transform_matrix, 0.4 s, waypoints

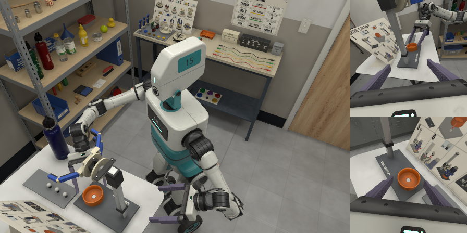R 534 101 62, 15 70 -70, 98 -20 0, 108. L 337 352 140, 69 -59 -43, -68 -73 -9, 128. Base. Camera 561 775 1134, -39 -58 -72, -85 52 4
right matrix: 0.138 0.980 0.145 0.534 0.689 -0.200 0.696 0.101 0.711 0.004 -0.703 0.062; gripper: 0.108
left matrix: 0.259 -0.681 0.685 0.337 -0.352 -0.727 -0.590 0.352 0.900 -0.088 -0.428 0.140; gripper: 0.128
base: 0.000 0.000 0.000

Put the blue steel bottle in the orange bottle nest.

right matrix: 0.327 0.847 0.419 0.495 0.529 -0.531 0.662 -0.055 0.783 0.005 -0.622 0.081; gripper: 0.109
left matrix: 0.259 -0.681 0.685 0.337 -0.352 -0.727 -0.589 0.352 0.899 -0.089 -0.428 0.140
